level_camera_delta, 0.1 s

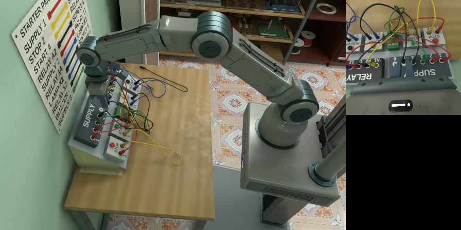R -203 717 641, 4 100 0, -6 1 -100, 10. Base. Camera 1692, 4 77 64, 100 -6 0

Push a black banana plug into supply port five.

R499503500500500500490 B500500500
